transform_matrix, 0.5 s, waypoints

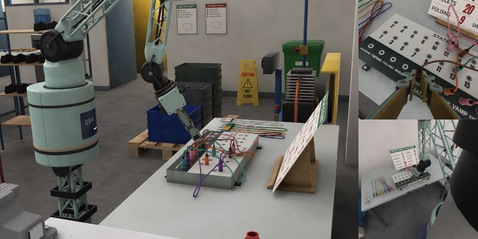R 652 -10 83, 46 21 -86, 40 -92 0, 13. Base. Camera 1190 -1621 633, -35 90 -26, 94 35 -4
matrix: 0.788 0.403 0.465 0.652 0.347 -0.915 0.206 -0.010 0.508 -0.001 -0.861 0.083; gripper: 0.013
base: 0.000 0.000 0.000

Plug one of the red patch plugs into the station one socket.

matrix: 0.792 0.403 0.459 0.649 0.350 -0.915 0.200 -0.011 0.500 0.002 -0.866 0.091; gripper: 0.028
